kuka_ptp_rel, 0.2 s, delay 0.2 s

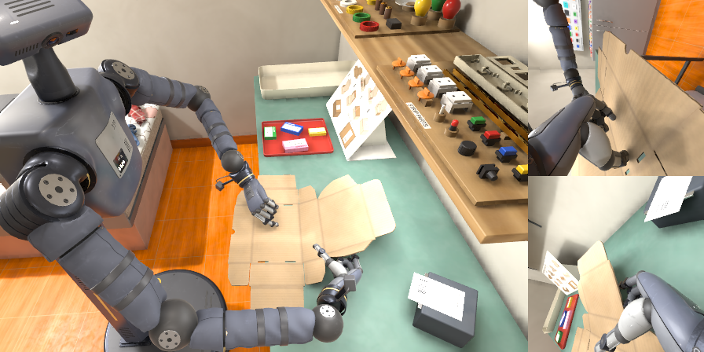R joints 35 23 -20 54 104 -61 19, 640 -144 934, -14 99 -8, 92 10 -38, 70, tips 15 -12 123, 15 101 125, 7 44 75, -10 40 66, -21 39 60. L joints 45 44 -84 110 14 -27 -16, 490 49 862, 72 -6 -69, 7 100 -1, 38, tips 11 -10 124, 13 -82 125, 6 -44 74, -10 -40 66, -21 -39 60. Torso joints 763. Base. Camera 449 -630 1664, 2 74 -68, 100 -6 -4

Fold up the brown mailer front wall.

R: PTP_REL {A1 -0.14, A2 0.13, A3 0.08, A4 0.25, A5 0.04, A6 -0.02, A7 0.07}
R: GRIP(70.1)
R: SET_index({index_x -0.1, index_y 1.2, index_z -0.1})
L: PTP_REL {A1 -0.05, A2 -0.03, A3 0.06, A4 0.15, A5 -0.10, A6 -0.20, A7 0.03}
L: GRIP(37.4)
L: SET_thumb({thumb_x 1.8, thumb_y 0.0, thumb_z -0.4})
L: SET_index({index_x 1.2, index_y -0.3, index_z 0.3})
